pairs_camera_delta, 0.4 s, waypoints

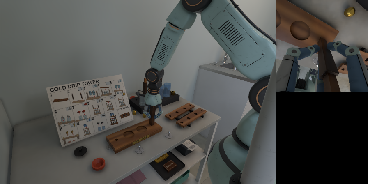R 78 130 845, -1 86 50, 83 -27 48, 24, tips 0 -15 145, 21 10 146, -19 9 145. Base. Camera 568, 3 -91 -42

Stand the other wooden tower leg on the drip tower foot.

position x=+0 y=-2 z=-1 rotation rx=+0.0 ry=+0.0 rz=-0.1 grip=+15 thumb thumb_x=+0 thumb_y=-11 thumb_z=+1 index index_x=+4 index_y=+4 index_z=+0 middle middle_x=-4 middle_y=+4 middle_z=+1 | base forward=+0 left=+0 turn_left=+0.0
